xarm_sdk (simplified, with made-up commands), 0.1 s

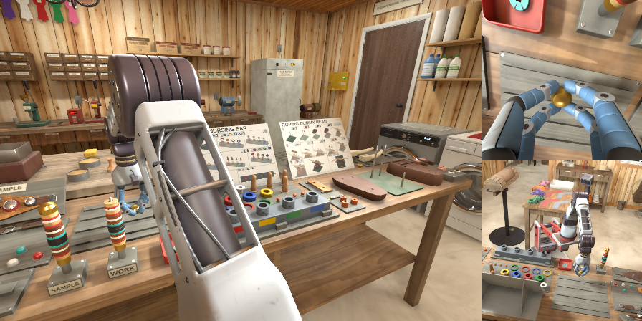R 915 -245 90, 0 0 -100, 34 94 0, 4, tips 19 -11 145, 18 10 146, -18 9 145, -18 -9 146. Base. Camera 291 112 468, 51 -80 -33, -84 -54 0
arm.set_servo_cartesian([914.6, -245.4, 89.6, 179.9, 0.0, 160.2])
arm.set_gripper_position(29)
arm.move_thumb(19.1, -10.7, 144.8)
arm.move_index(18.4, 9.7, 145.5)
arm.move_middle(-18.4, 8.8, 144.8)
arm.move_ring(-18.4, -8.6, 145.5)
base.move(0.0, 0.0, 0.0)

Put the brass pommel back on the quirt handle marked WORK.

arm.set_servo_cartesian([913.0, -242.9, 145.6, 179.9, 0.0, 177.7])
arm.set_gripper_position(0)
arm.move_thumb(18.6, -3.5, 141.2)
arm.move_index(18.4, -5.7, 138.8)
arm.move_middle(-18.4, -3.3, 139.9)
arm.move_ring(-18.4, 7.0, 137.9)
base.move(0.0, 0.2, 0.0)
